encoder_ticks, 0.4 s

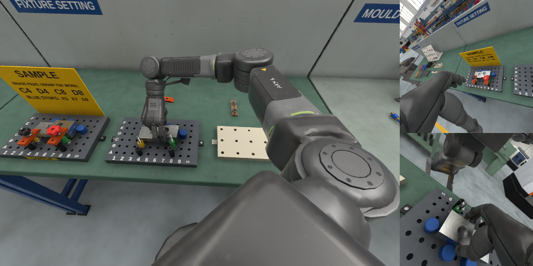R joints 85 38 -94 77 124 -89 -102, 441 -175 70, -1 1 -100, -74 67 1, 51, tips 15 13 124, 24 80 125, 6 80 126, -10 43 55, -22 42 51. L joints 120 42 -72 104 87 -104 61, 429 165 429, 0 0 -100, -100 0 0, 96, tips 15 12 123, 21 -106 124, 4 -106 125, -13 -107 122, -28 -104 102. Torso joints 341. Base. Head -38 51. Camera 59 -47 546, 48 -39 -79, -62 -79 1
3010,2478,982,2920,3458,1039,886,51,15,13,124,24,80,125,6,80,126,-10,43,55,-22,42,51,3413,2522,1226,3227,3041,869,2739,96,15,12,123,21,-106,124,4,-106,125,-13,-107,122,-28,-104,102,341,0,0,2048,1614,2631

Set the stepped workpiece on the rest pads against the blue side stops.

3010,2482,982,2919,3455,1044,892,40,15,12,124,24,81,126,5,81,126,-10,43,56,-21,41,52,3413,2521,1225,3226,3040,869,2738,96,15,12,123,21,-106,124,4,-106,125,-13,-107,122,-28,-104,102,341,0,0,2048,1613,2631
